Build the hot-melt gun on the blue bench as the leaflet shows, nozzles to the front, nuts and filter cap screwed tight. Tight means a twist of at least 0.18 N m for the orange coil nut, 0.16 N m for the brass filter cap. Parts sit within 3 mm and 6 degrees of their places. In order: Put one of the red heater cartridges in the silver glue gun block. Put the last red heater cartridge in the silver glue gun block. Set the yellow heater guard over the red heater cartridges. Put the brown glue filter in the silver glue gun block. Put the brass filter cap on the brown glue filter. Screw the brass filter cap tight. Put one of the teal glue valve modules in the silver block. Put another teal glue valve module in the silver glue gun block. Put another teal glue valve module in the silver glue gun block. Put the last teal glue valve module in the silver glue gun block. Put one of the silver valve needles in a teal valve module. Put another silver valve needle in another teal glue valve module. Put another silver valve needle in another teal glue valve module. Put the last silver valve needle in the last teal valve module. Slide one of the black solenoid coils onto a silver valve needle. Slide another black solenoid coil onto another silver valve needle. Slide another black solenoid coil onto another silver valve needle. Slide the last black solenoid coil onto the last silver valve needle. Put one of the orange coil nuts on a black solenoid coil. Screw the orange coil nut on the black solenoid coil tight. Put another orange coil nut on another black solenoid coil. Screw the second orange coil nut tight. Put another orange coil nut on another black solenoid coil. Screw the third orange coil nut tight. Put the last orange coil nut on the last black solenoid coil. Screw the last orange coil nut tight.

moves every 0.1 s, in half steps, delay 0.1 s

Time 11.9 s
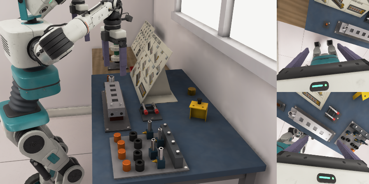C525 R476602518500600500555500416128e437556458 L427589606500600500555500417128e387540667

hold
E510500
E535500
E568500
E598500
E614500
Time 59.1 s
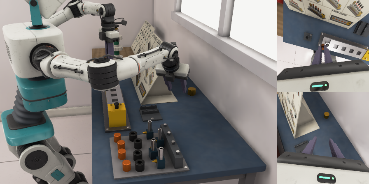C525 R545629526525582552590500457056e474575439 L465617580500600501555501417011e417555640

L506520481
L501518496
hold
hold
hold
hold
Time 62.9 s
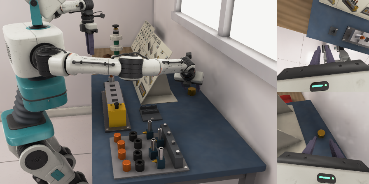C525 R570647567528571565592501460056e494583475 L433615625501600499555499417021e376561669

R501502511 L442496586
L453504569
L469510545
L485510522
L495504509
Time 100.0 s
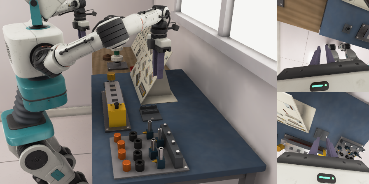C525 R523613524500600501539501408029e481549461 L420616643500600500555500417021e354569673

hold
hold
hold
B500500497
B500500487
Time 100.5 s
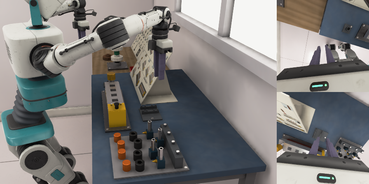C525 R523613523500600500539500408029e481549461 L420616643500600500555500417021e354569673

B500500470
R499500496 L502500499500502500500 B500500454
B500500443
B500500438
R500500500 B500500437
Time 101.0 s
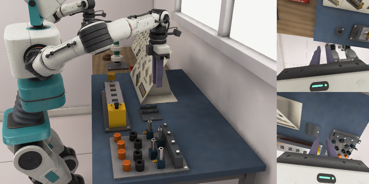C525 R519613500500600500524500403029e470550448 L436616635500600500541500409021e372569675

L500500500 B500500441
B500500450
B500500464
R500500502 L498500502 B500500480
hold
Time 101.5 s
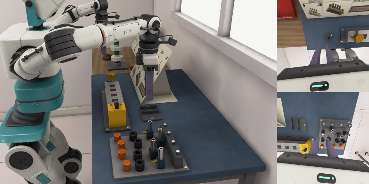C525 R510613474500600500506500400029e450550431 L453616622500600500523500403021e400569673

R502500504 L498500502
hold
R500500500
hold
hold
hold
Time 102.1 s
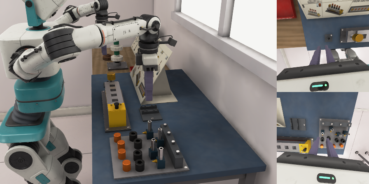C525 R510613475500600500506500400029e449550431 L453616622500600500523500403021e401569673

E498500
E482500
E458500
E440500
E441500
hold
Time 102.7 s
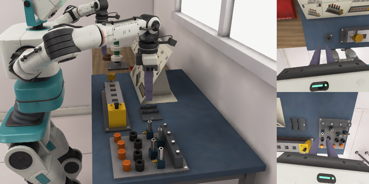C525 R510613474500600500506500400029e449549431 L453616622500600500523500403021e401569673

hold
hold
hold
hold
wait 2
R500510500
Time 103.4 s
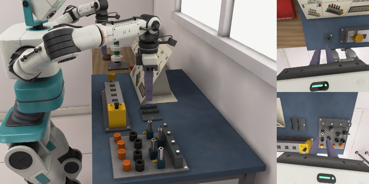C525 R510613474500600500506500400029e449549431 L453616622500600500523500403021e401569673

R503524501
R503546501e510528492
R504566501e511538488
R506574500
R505570503
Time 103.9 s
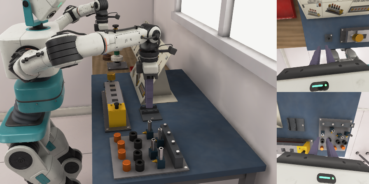C525 R510623475500600500506500400029e451555429 L453616622500600500523500403021e401569673

R503550501
R502530499
R500514500
hold
hold
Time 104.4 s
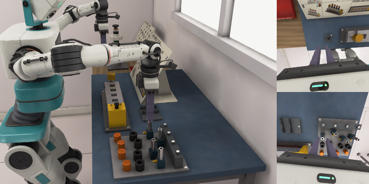C525 R511635475500600500506500400029e452559429 L453616622500600500523500403021e401569673

hold
hold
R501510502500498500500
R503520501
R503530501
R500536500
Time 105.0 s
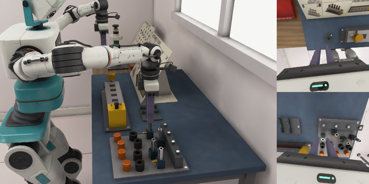C525 R511638475500600500506500400029e453560429 L453616622500600500523500403021e401569673

R500532500
R500524500501500502471
R500512500
hold
R500500500
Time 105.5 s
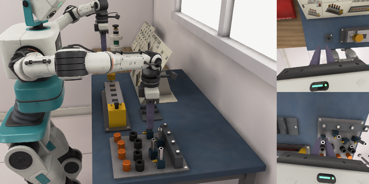C525 R511644475499600500506500400014e454563429 L453616622500600500523500403021e401569673

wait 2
R500498500
R501484502
R497464505
R487440523
R475422546
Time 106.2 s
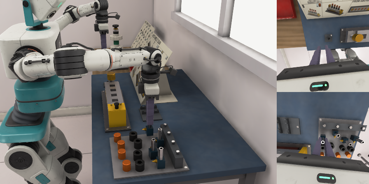C525 R511639476499600500506500400014e454562429 L453616622500600500523500403021e401569673

R466424570
R457440586500500500500e509458535
R452456596e512456542
R449466601
R448474604
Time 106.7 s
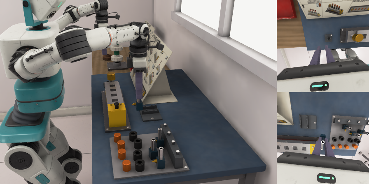C525 R500622499500600500506500400014e455552436 L453616622500600500523500403021e401569673

R448480604
R446486604e519468570
R447490606e517468577
R447494606e516474581
R449498606e513480584
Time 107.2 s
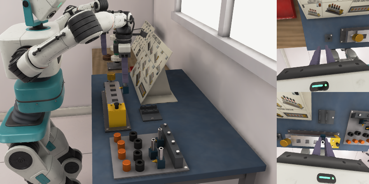C525 R485617528500600499506499400014e461543455 L453615622500600500523500403021e401569673

R449502606e511484589
R449506606e507488592
R452512596e504494587
R458518582e500502576
R475522552
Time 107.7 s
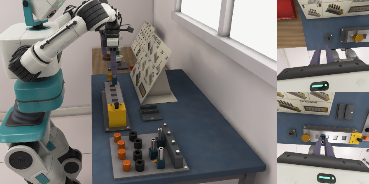C525 R471619556500600499506499400014e464539481 L453616623500600500523500403021e401569673

R490522522
R497512505
hold
R500500500
hold
hold
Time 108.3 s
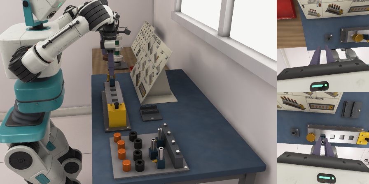C525 R468623561500600500506500400014e464540488 L453616622500600500523500403021e401569673

hold
R500504500
R503508501500498500500
R503510501
R500510500
R500514500
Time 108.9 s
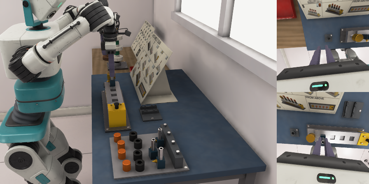C525 R469625561499600500507500400014e464541488 L453616622500600500523500403021e401569673

R500518500
R500516500
R500510500
R500504500
hold
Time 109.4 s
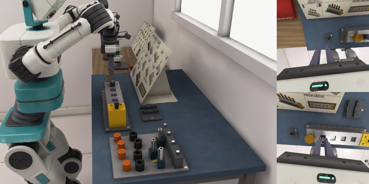C525 R469628561500600500507500400014e465542488 L453616622500600500523500403021e401569673

hold
R500504500500500500515
R500504500500500500510
hold
hold
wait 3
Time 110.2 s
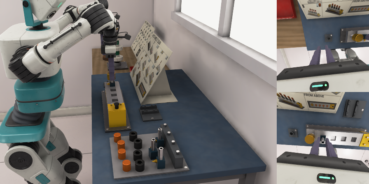C525 R469629561500600500507500400024e465543488 L453616622500600500523500403021e401569673

hold
R500490500
R500474500
R504462494
R510458484e490480482
R521464461500500500504e491484461
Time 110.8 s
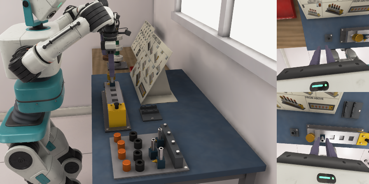C525 R469623560500600500507500400024e465541487 L453616622500600500523500403021e401569673

R537480427500498500500e498498431
R550494403500496500500e501508409
R555502393e498514406
R554506391498496501503e494520407
R554508391e490524413
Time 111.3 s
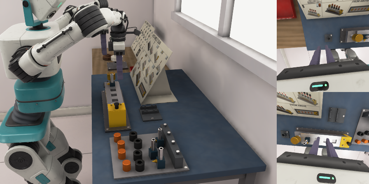C525 R481619537500600501509501400028e463541467 L453615622500600500523500403021e401569673

R556512391498498501500e486526418
R555514393e481528424
R555514393497498499500e479530431
R555516393497496499500e479530437
R555518393e479530444
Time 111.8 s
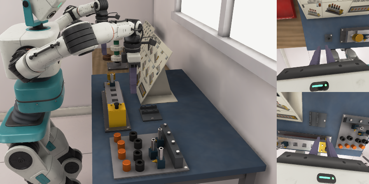C525 R497623507499600501512501401027e459549444 L453616622500600500523500403021e401569673

R555520393497498499505e480530452
R555520393499498498500e480528458
R555522393499498498500e482526466
R554524396497498499500e489526474
R551528401498498501497e494524483
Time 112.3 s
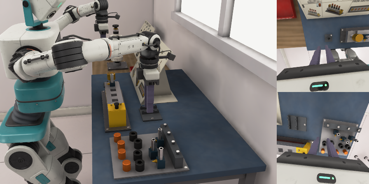C525 R512629477500600501515501401032e453557431 L453616622500600500523500403021e401569673

R543526420
R527524449
R515516476
R506506492
hold
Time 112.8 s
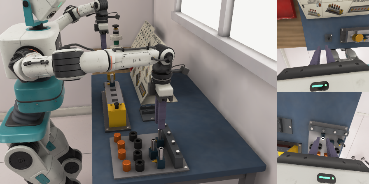C525 R520635461499600500515501401029e453563428 L453616622500600500523500403021e401569673

hold
R500500500
hold
hold
R501510502
R501520502
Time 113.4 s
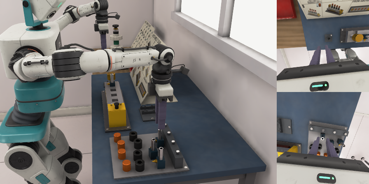C525 R520635461500600500515500401029e453563428 L453616622500600500523500403021e401569673

R501530502
R501536502
R500532500
R500524500499502498471
R500514500
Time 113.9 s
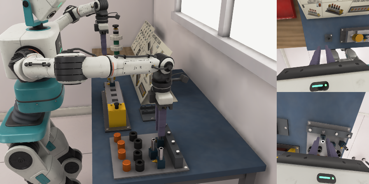C525 R520643461500600500515500401029e454565428 L453616622500600500523500403021e401569673

R500504500500500500500
hold
hold
hold
R500496500
R499484503
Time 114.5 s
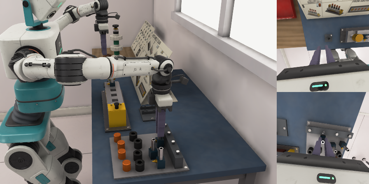C525 R520644461500600500515500401014e454566428 L453616622500600500523500403021e401569673

R495466510e496484501
R482448534e493470504
R465436560
R453440581500502500500
R448450591
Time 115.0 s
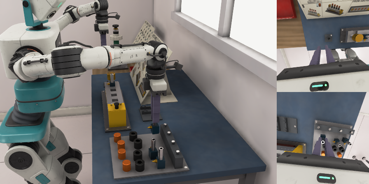C525 R515632471501600500514499401014e453561428 L453616622500600500523500403021e401569673

R444458597501502502500e508468525
R442464599501504502500e511464532
R442468599e515466537
R443472601503502501500e516468543
R443478601e517466551
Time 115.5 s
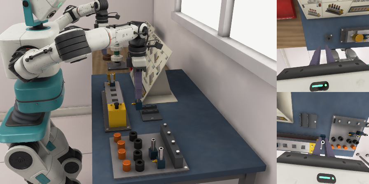C525 R499621498500600499512499401014e455552436 L453615622500600500523500403021e401569673

R441480602e518468559
R442482604501502502500e520468565
R442486604e518470572
R440494604502502499500e515472577
R441500602502502499500e512476580
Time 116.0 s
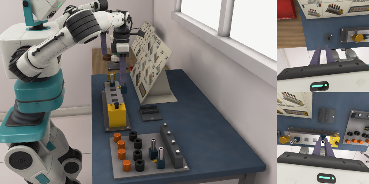C525 R483617527500600499510499400014e460542454 L453616622500600500523500403021e401569673

R445510594e512484580
R454520583503502501500e510494575
R473528551
R490528520
R497518505
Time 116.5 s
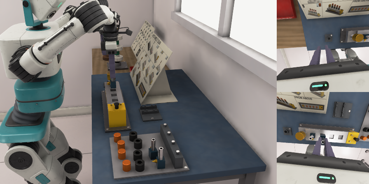C525 R471622547500600500508500400014e463539474 L453616623500600500523500403021e401569673

hold
hold
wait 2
R502504499
R500508500500498500500
R500510500
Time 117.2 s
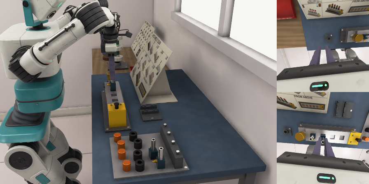C525 R471623548500600500508500400014e464540474 L453616622500600500523500403021e401569673

R500512500
R500516500
R500518500
R500514500
R500510500
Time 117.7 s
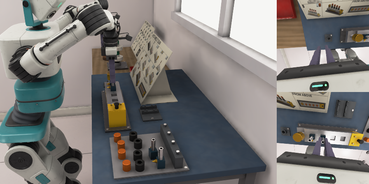C525 R471627548500600500509500400014e465541475 L453616622500600500523500403021e401569673

hold
R500502500
hold
hold
R500502500500500500514
R500502500500500500510
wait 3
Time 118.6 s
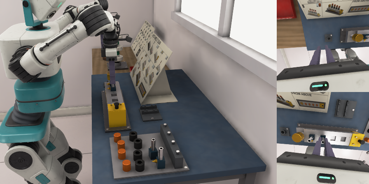C525 R471629548500600500509500400023e465542475 L453616622500600500523500403021e401569673

hold
R500490500
R500474500
R503462495
R507458483e485482482
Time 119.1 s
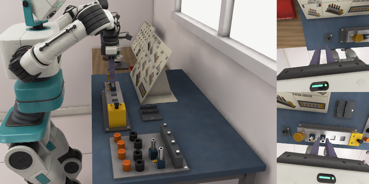C525 R471625547500600500509500400024e465541475 L453616622500600500523500403021e401569673

R516466461500514500504
R527480434500542500500
R537494410500558500500
R543500395500558500500e474502414
R545506388498554501500e469508413
